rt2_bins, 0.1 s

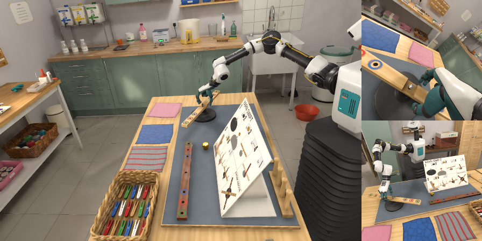R 498 -589 92, 3 2 -100, 67 -74 1, 55, tips 15 12 124, 24 81 125, 7 81 125, -10 40 66, -22 39 59. Base. Camera 967 648 770, -21 -83 -51, -95 29 -10

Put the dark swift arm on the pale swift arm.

0 128 128 138 128 128 128 111 128 128 128 128 128 128 128 128 128 128 128 128 128 128 128 128 128 128
